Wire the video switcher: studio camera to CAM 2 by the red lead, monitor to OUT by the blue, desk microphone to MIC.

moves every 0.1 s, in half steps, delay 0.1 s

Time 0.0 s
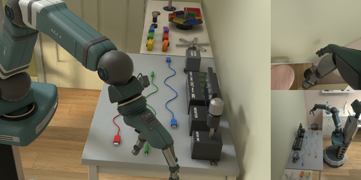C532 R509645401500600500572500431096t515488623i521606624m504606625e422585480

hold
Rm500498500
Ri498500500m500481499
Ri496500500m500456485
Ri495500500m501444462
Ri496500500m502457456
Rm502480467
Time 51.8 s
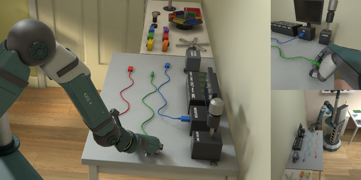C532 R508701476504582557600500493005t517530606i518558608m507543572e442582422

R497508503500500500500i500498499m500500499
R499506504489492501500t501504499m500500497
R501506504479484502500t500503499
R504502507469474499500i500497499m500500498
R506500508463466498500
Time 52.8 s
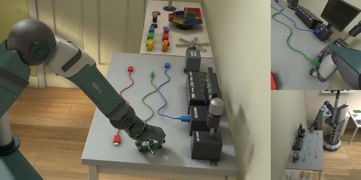C532 R511702477494599515593500538003t518533606i518558608m507544567e442583423

R508498509472454483500
R508500507474454482500i500498499
R508500507475454478500
R508500507476456476500
R508500509478456475500
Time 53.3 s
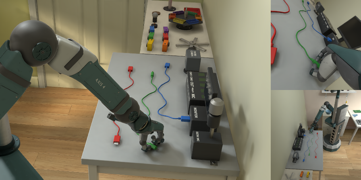C532 R513701477511599490569500572003t518533606i518558608m507544567e442584425

R508500509479456471500
R507502506480458467500
R507502506483460464500
R507502506483462464500
R507502504487470467500
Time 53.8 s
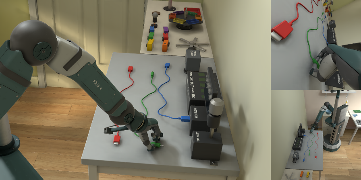C532 R517701479544588483537500593003t518533606i518558608m507544568e441584427

R504502501491478472500
R502504501496488484500t499501499
R500506500i501497499
R500506500501500498500m500500499
hold
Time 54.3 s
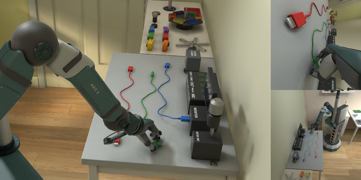C532 R518700480559579485524500597002t518534606i518558607m507544568e442585428

hold
Rt500502499i501496499
Rt500505497i501493497
Rt500508496i501490495m500500498
R501502498498500501500
R501486496494500505500t501509496m500500497
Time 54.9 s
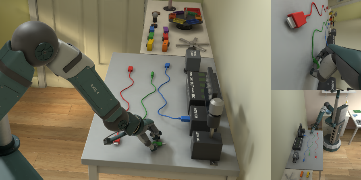C532 R518700480560579486523500597002t518534605i519557607m507544566e442585428

R506468493489500509500
R509464490480498517500t500506498i501493497m500501498
R514472487472494525500t500503499i501495499
R517482486466494530500i501495498
R517486484468492530500
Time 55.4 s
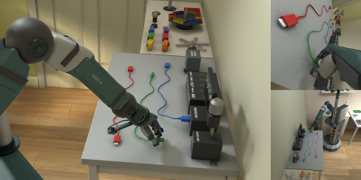C532 R519695478551583476520516597002t517534606i518557608m507545563e440583425

R517488484470492531500t500504498
R519488485470492533500t500503498
R527494485472492531500
R535498487477494529500t500504498i501494497
R538504490486500519500t500505497i501493496
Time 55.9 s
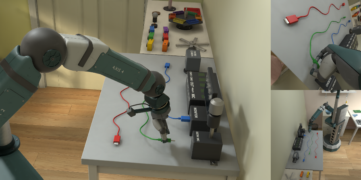C532 R524692474530584455504546589002t518534606i518557608m507545563e447590428

R537506494t500506497i501492496
R530504496500502500500t500505497i501493496
R524502497501502498500t500503498i501495497
R513502498
R504500499
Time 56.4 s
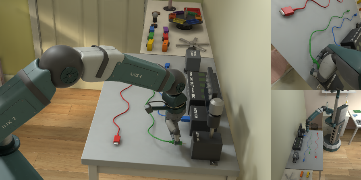C532 R533693472523584450501551586002t517534606i518557608m507545563e455600430

hold
hold
hold
hold
hold
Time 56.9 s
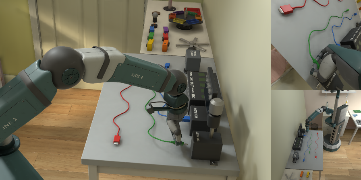C532 R533693472523584450501551586002t517534606i518557608m507545563e455601430

R500500500503500497500
R499498502505498491500
R499498502508496486500
R500498500508496486500
R504498499505498489500
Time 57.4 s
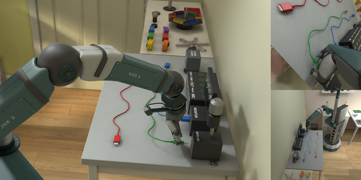C532 R533693472528584453503548588002t517534606i518557608m507545563e453598429

R506500500
R506500500
hold
hold
hold
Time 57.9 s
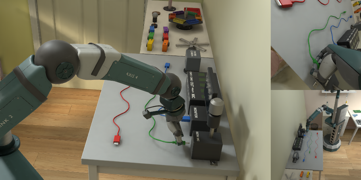C532 R535692472533583455504546589002t517534606i518557608m507545563e452596428

R502500501
R506500500
R511500499
R511500497
R509500496
R509500498
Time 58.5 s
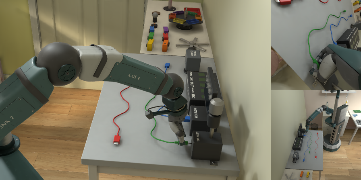C532 R537693472533583455504546589002t517534606i518557608m507545563e453597428

hold
hold
R501498498
hold
hold
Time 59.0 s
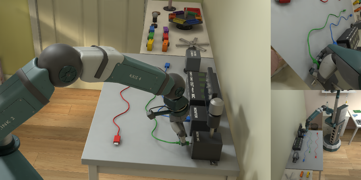C532 R538693472533583455504546589002t518534606i518557608m507545563e454598428

R502498501t500504498i501494497
R504496499t500505498i501493497
R507498498500502500500t500506497i501492496
R511498497t500508496i502490495
R513500498t501509495i502489494
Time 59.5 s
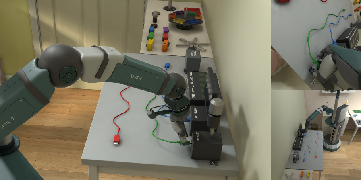C532 R539692472532583455505546589002t517534606i518557607m507545563e454599428

R511500497t501511494i502488493
R514500496500502500500t501512494
R514500496t501514493i502486492
R513500498i496487492
R515500498500502500500t499513494
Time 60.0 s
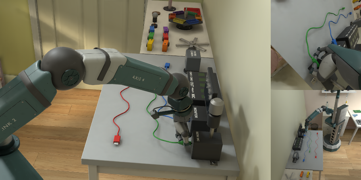C532 R541692471532583455505546589001t519535605i525556607m507545563e456600428

R520500495i500486492
R518498495
hold
hold
R511498497
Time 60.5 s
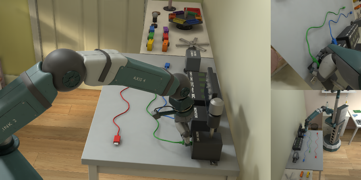C532 R541692471532583454505547588000t520536605i520557607m507545563e457602428

R507498498
R504498501
R501496502
R501496502500500500500
R502498501
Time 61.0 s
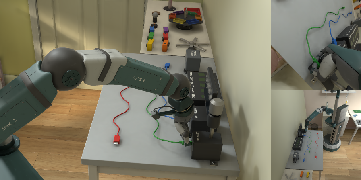C532 R541692471532583454506546588000t518536605i519557607m507545563e456601428

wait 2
R500498500t501509496i501489494
R498498501t501505498i501492497
R498498501t500502499i501497499
Rt500500499i500501500
Rt500498499i500503499
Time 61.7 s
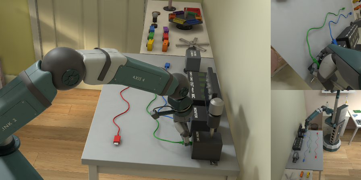C532 R541692471532583455505546589002t518535606i519558608m507545563e456600428

Rt500496500i500503499
R498500499500500500500
Rt500499500
R500498500
R500496500i500501500m500500501
